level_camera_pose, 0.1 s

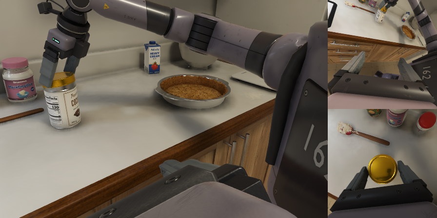R -258 209 607, -41 90 11, 27 0 96, 84. L -34 120 93, -17 54 83, 88 -29 37, 94. Camera 1261, 2 44 90, 100 -4 0
R436552402459590511527500596084 L492530273483554583588471537094

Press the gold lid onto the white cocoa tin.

R435555402459590511527500596071 L491530273
